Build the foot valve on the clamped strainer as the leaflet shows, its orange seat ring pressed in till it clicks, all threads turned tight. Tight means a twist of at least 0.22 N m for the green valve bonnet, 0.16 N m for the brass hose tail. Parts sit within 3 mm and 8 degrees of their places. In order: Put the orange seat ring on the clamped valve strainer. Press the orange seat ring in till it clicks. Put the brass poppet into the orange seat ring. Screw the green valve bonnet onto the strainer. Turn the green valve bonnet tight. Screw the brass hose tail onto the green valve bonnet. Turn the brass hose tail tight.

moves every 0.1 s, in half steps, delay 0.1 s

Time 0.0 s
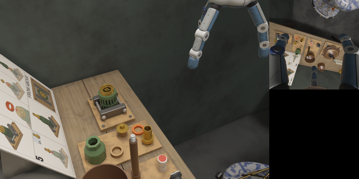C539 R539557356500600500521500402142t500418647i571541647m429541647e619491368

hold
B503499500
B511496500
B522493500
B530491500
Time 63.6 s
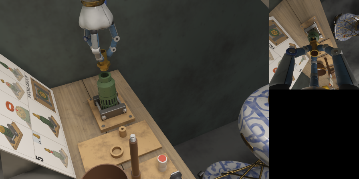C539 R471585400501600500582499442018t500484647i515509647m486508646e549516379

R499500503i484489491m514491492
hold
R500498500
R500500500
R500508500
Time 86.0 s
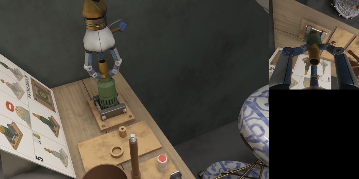C539 R470600400500600501516501401029t500478646i520511646m481511646e548518385

R499498498498602501500
R501498497498600501500
R501498497500600500500
R501498497500602500500
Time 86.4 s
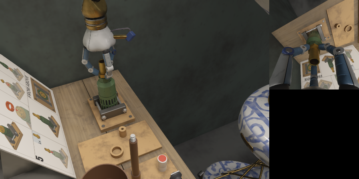C539 R470600400500600500442500419029t500478646i520511646m480511646e547518382

R501498497500600500500
R499498498500602500500
R499498498501602502500
R499498498501600502500
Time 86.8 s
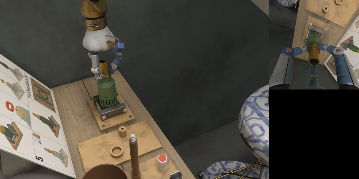C539 R470600400500600500401500484029t500478646i520511646m480511646e546519378

R499498498500600500500
R499498498500602500500e493508476
R499498498501600502500
R499498498501602502500
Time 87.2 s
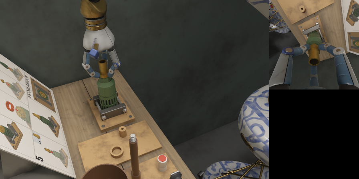C539 R470600400501600500418501557029t500478646i520511646m480511646e545521373

R499498498501602502500
R499498498501602502500i482488490m520490490
R499498498500600500500
R499498498500600500500
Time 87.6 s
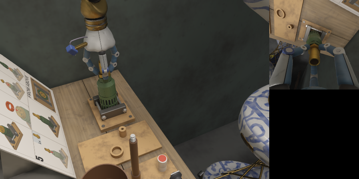C539 R470600400500600500483500599029t500478646i520511646m480511646e544522369

R497500499501600502500
R500500500501600502500
R500498500500602500500
R498500501500602500500e492518477
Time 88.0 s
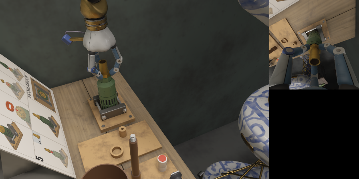C539 R470600400500600500557500582029t500478646i521511646m481512646e542524365

R498500501500602500500
R500498500500598500500i480489489m518488489
R500498500500584500500
R501500502501568502500i476495489m515484490
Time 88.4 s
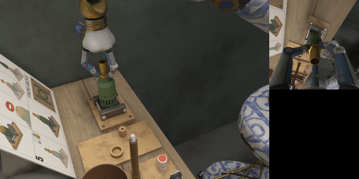C539 R470600400500600500598500521030t500479646i524506646m484515646e541527361

R501498502500562500500i473499489m513482490
R502498503500560500500i471502489m511479491
R502498503500560500500
R502498503500558500500
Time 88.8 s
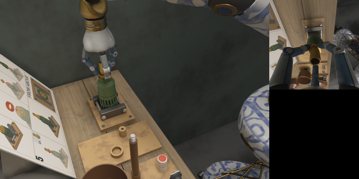C539 R470601400499600500597501475029t500479646i524506646m485516645e540529359

R504498502499540498500i471503489m509477490
Rt501515493i470506489m507473490
Rt501516493i469508489m506471490
hold
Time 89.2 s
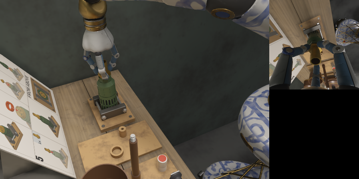C539 R469601400500600500589500455031t500478646i525503646m487518645e539530358

Rt501513494i475506492m506477492
Rt500505498i492499498m504494498
Rt500499500i501500500m499500500
Rt500499500i501501500m499501500
Rt500499500i501503500m497501500
Rt500499499i501503500
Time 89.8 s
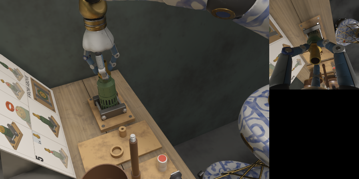C539 R470600400500600500589500454035t500475647i527502646m487520645e539530358

Rt500497499i503504500m494501500
R501500502t500495500i501507501m491499501
Rt500495500i500509501m491497501
Rt500497500i499508501m493496501
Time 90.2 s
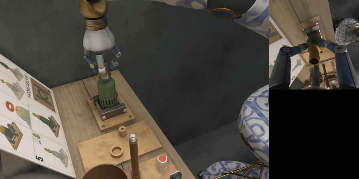C539 R470600400500600500588500453041t500471646i529506646m481520645e539530359

Rt500498500i500506500m495498501
R500490500t500494500i505506500m492502500
R500476500t500488500i510508500m488505500
R502458499t500485500i513509500m485507500
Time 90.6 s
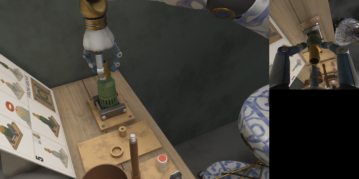C539 R470600400500600500588500453049t500467646i529515647m473517647e539530359

R500444500e504494499
R502436499e502498499
R506436498e506494501
R524440496e518480491
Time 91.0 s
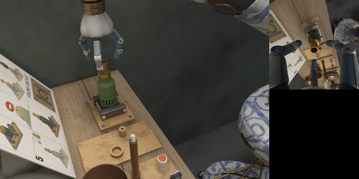C539 R470588400500600500588500453078t500453646i540523647m459523647e540528359

R545444492
R562454485
R571464484
R564474488
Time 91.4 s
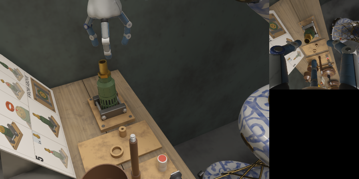C539 R479576398499600500588500453080t500452646i541524647m459524647e547521354

R554480491
R536488493
R523492494
R511496498
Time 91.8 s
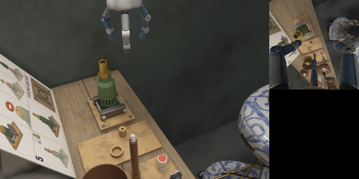C539 R491571396499600500588501453080t500452646i541524647m459524647e557513349

hold
R500500500
hold
hold
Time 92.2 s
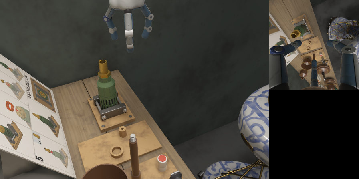C539 R492571396500600500588500453080t500452646i541524647m459524647e558512349

hold
hold
hold
hold
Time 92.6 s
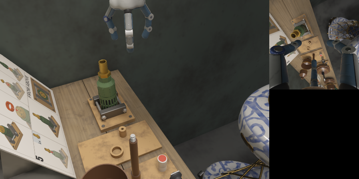C539 R492571396500600500588500453080t500452646i541524647m459524647e558512349

hold
hold
hold
hold
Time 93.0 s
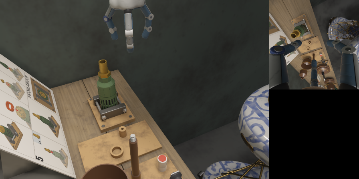C539 R492571396500600500588500453080t500452646i541524647m459524647e558512349

done
